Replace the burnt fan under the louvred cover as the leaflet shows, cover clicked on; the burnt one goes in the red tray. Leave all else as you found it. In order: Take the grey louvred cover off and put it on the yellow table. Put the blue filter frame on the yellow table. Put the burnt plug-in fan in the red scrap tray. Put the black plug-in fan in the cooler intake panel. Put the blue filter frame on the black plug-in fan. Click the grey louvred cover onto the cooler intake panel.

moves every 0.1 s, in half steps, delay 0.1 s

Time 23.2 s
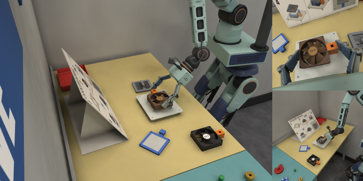C535 R522669479432568473463500593123e567540533

R481446525
R465458547
R446482569
R434500581
R431506585
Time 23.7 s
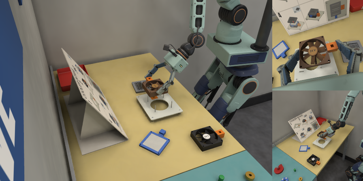C535 R512660491432568473463500593123e569532546

R432506585500502500500
R431506583
R429506580500502500500e472512568
R426504579e467520586
R424504578498502501500e468530601
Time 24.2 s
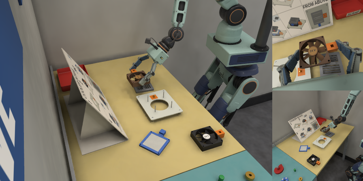C535 R492661514431568474464499593123e562535565

R423506576498502501500e472538606
R421506572500502500500e478542601
R419504569e482544588
R416504566e483546576
R412504561498502501500e482550566
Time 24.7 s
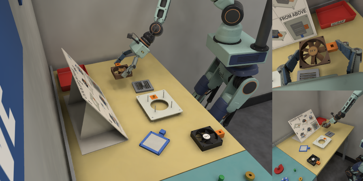C535 R467663536431568475465500594123e555546590

R408504554e479552550
R406504548501504502500e476550529
R401506539e470550507
R398506528500502500500e464542475
R394506514500504500500e458536438
